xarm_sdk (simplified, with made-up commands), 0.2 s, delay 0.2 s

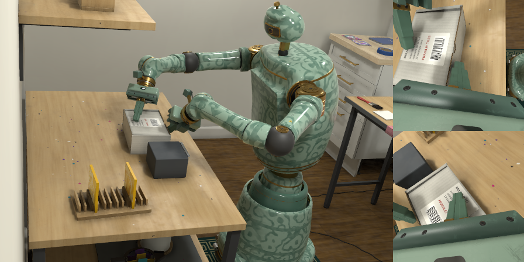R 688 74 91, 30 64 -70, 91 -42 0, 0. L 568 114 66, 28 -63 -72, -93 1 -38, 0. Base. Camera 1008 1658 828, -30 -85 -43, -95 27 13
right.set_servo_cartesian([688.3, 74.3, 91.2, 179.9, -45.3, 65.1])
right.set_gripper_position(0)
left.set_servo_cartesian([568.0, 113.7, 66.2, -152.4, -35.6, -107.8])
left.set_gripper_position(0)
base.move(0.0, 0.0, 0.0)

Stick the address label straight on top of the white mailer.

right.set_servo_cartesian([650.9, 75.0, 86.3, 180.6, -44.8, 64.8])
left.set_servo_cartesian([568.9, 114.0, 65.6, -152.4, -35.5, -107.6])
base.move(0.1, 0.1, 0.0)
